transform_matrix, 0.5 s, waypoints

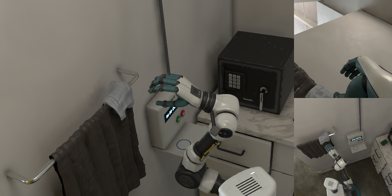R 422 -75 1584, 91 37 -18, 9 25 96, 47, tips 15 16 124, 21 78 125, 4 78 125, -12 78 122, -28 81 109. Camera -187 652 2286, 54 -60 -60, -80 -58 -13
matrix: -0.397 0.092 0.913 0.422 0.897 0.248 0.366 -0.075 -0.193 0.964 -0.181 1.584; gripper: 0.047; thumb: 0.015 0.016 0.124; index: 0.021 0.078 0.125; middle: 0.004 0.078 0.125; ring: -0.012 0.078 0.122; little: -0.028 0.081 0.109

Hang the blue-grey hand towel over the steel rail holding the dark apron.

matrix: -0.390 0.081 0.917 0.397 0.898 0.253 0.360 -0.081 -0.203 0.964 -0.171 1.590; thumb: 0.015 0.015 0.124; ring: -0.013 0.078 0.122
